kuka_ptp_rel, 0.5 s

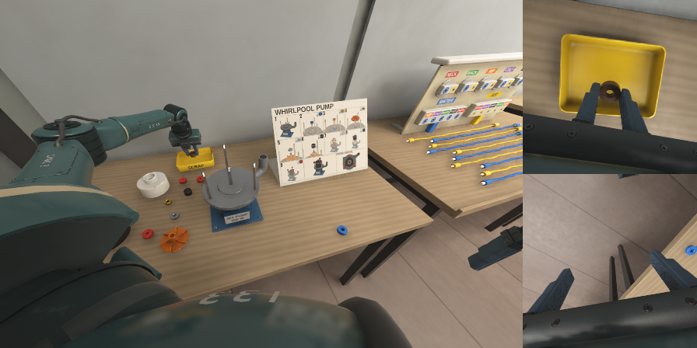R joints -28 132 25 119 -60 66 -138, 383 -279 205, 0 0 -100, 0 100 0, 110. L joints 79 67 -90 58 -99 64 33, 522 617 68, 24 20 -95, 63 -78 -1, 29. Torso joints 331. Base. Head 29 41. Camera 103 40 506, 66 36 -66, 48 -88 0

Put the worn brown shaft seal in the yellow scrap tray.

R: PTP_REL {A1 -0.10, A2 0.12, A3 0.08, A4 -0.06, A5 0.05, A6 -0.02, A7 0.04}
L: PTP_REL {A1 -5.36, A2 -2.59, A3 -0.40, A4 -3.92, A5 1.49, A6 -5.72, A7 -0.65}
L: GRIP(15.7)
